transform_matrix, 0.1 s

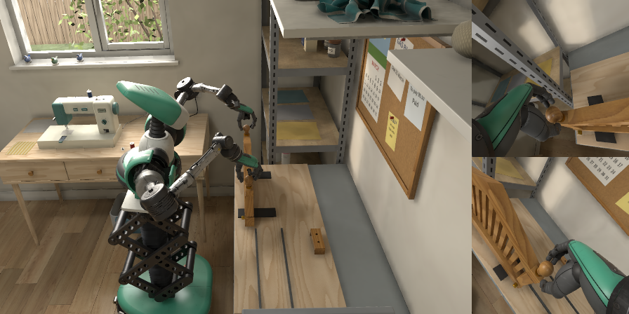R 439 -183 259, 0 0 -100, 93 37 0, 41, tips 15 19 124, 23 75 126, 6 75 125, -10 41 64, -22 40 57. L 441 269 255, 1 -1 -100, -90 -43 0, 41, tips 15 -19 124, 24 -75 125, 7 -75 126, -10 -41 65, -21 -39 59. Base. Camera 425 -1531 1185, -2 85 -52, 100 1 -3
right matrix: -0.370 0.929 -0.002 0.439 0.929 0.370 -0.001 -0.183 0.000 -0.003 -1.000 0.259; gripper: 0.041; thumb: 0.015 0.019 0.124; index: 0.023 0.075 0.126; middle: 0.006 0.075 0.125; ring: -0.010 0.041 0.064; little: -0.022 0.040 0.057
left matrix: 0.432 -0.902 0.006 0.441 -0.902 -0.432 -0.013 0.269 0.015 0.000 -1.000 0.255; gripper: 0.041; thumb: 0.015 -0.019 0.124; index: 0.024 -0.075 0.125; middle: 0.007 -0.075 0.126; ring: -0.010 -0.041 0.065; little: -0.021 -0.039 0.059
base: 0.000 0.000 0.000

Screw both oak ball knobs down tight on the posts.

right matrix: -0.703 0.711 -0.006 0.441 0.711 0.703 0.000 -0.182 0.004 -0.004 -1.000 0.258; gripper: 0.040; thumb: 0.015 0.020 0.124; ring: -0.010 0.041 0.065; little: -0.022 0.040 0.058
left matrix: 0.747 -0.665 0.002 0.441 -0.665 -0.747 -0.004 0.270 0.004 0.002 -1.000 0.255; index: 0.023 -0.075 0.126; ring: -0.010 -0.041 0.066
